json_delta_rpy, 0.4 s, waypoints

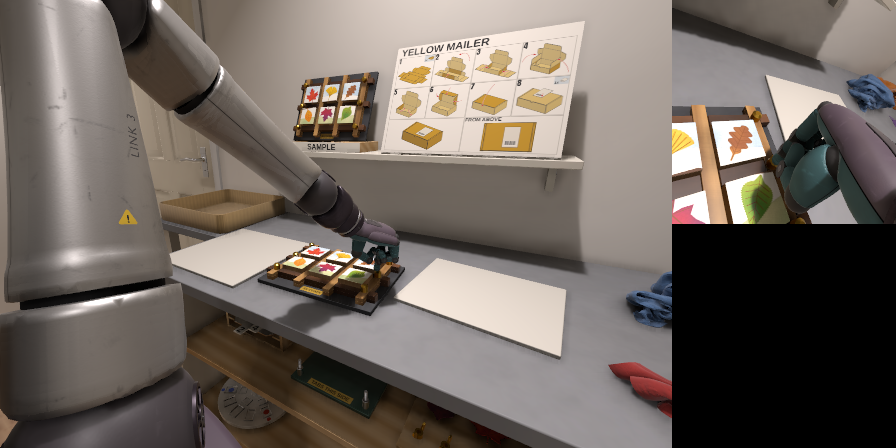R 546 108 874, 21 3 -98, 87 -46 18, 0, tips 21 44 80, 18 46 124, 6 44 74, -10 40 66, -22 38 60. Base. Camera 46 -220 1153, 71 64 -30, 67 -75 -1

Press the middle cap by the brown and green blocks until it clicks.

{"arm": {"position": {"x": -2.4, "y": -0.5, "z": 8.1}, "rotation": {"roll": -0.4, "pitch": 1.1, "yaw": 0.0}, "thumb": {"thumb_x": 0.5, "thumb_y": 0.6, "thumb_z": 0.7}, "index": {"index_x": -1.0, "index_y": 2.9, "index_z": 1.0}, "middle": {"middle_x": 0.0, "middle_y": -0.5, "middle_z": 0.8}, "ring": {"ring_x": 0.0, "ring_y": 0.0, "ring_z": -0.1}, "little": {"little_x": 0.1, "little_y": 0.0, "little_z": 0.4}}, "base": {"forward": -0.1, "left": 0.1, "turn_left": 0.0}}
